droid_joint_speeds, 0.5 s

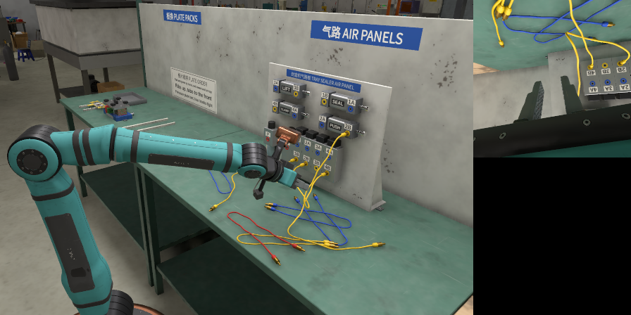R joints 7 -13 114 36 30 -52, 693 -14 1041, 80 20 -57, -31 94 -11, 28. Base. Camera 214 -944 1597, 25 88 -41, 96 -28 0

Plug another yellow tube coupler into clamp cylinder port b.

[0.26, 0.28, -0.19, 0.03, 0.01, 0.03, 0.74, 0.000, 0.000, 0.000]
